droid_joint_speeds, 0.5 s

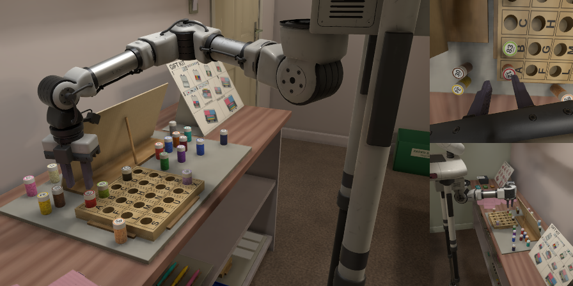R joints 30 98 -101 100 -86 82 -30, 734 148 102, 1 -7 -100, -99 -14 0, 36. Torso joints 674. Base. Camera 188 767 525, 29 -87 -39, -95 -31 -1

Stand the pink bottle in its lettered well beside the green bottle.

[-0.42, -0.14, 0.00, -1.02, 0.05, 0.04, -0.60, 0.67, 0.000, 0.000, 0.000, 0.000]
